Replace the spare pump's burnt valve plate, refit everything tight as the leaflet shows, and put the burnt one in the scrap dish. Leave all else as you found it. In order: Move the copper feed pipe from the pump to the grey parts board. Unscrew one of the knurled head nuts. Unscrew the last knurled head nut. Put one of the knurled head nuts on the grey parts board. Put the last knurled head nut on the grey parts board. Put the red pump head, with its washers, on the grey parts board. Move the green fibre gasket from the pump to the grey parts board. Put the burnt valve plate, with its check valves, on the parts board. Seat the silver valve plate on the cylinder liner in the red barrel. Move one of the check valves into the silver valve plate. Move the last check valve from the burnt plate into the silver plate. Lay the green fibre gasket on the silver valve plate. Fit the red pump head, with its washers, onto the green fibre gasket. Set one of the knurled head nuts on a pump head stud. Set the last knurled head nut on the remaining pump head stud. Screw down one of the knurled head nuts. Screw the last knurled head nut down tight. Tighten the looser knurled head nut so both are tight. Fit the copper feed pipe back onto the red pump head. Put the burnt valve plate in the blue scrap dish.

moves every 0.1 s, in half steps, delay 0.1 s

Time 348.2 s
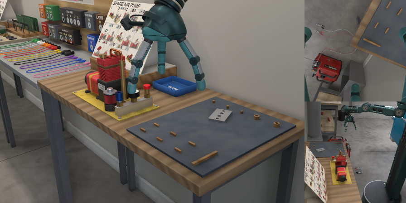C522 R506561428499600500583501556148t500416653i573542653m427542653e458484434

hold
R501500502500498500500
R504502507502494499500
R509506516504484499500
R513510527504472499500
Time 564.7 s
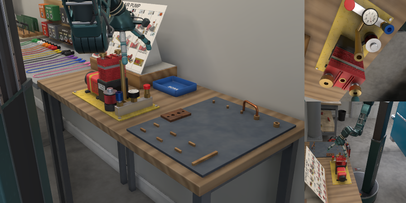C522 R474576535500600500420500440148t500391635i594554638m407554638e461542463

R534504508
R537500505m499500500
R537500499
R536502489
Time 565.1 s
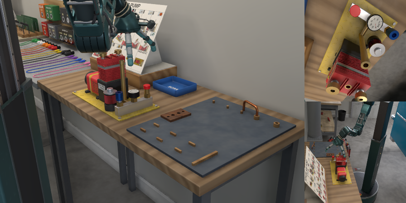C522 R480576537500600500420500440148t500391635i594554638m402557635e464541464

R532502475m504498503
R520500458m505497504
R503500444
R470502453m504498503
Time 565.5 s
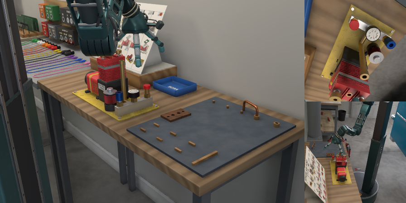C522 R485577530500600500419500441148t500391635i594554638m406554638e466545458

R447498479m501500500
R457500509m499501499
R476502531
R492500536
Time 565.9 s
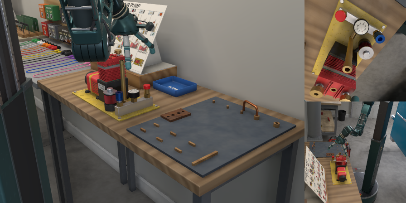C522 R476577529500600500420500439148t500391635i594554638m406554638e462545458

R502498533
R514498531
R525500526
R532502515
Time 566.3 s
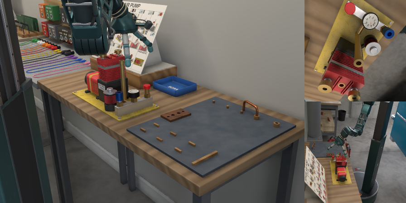C522 R476577535500600500421500438148t500391635i594554638m402556635e463542463

R537500503m504498503
R536502489m505497503
R532502475m505497504
R522502457m504497503
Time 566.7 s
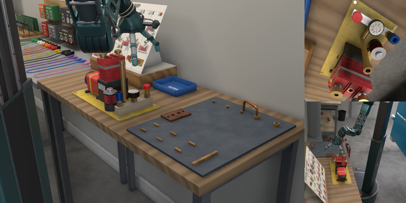C522 R483577535500600500420500440148t500391635i594554638m406554638e465542462

R506500446
R474500456
R450500482m498501499
R457500509m498501498
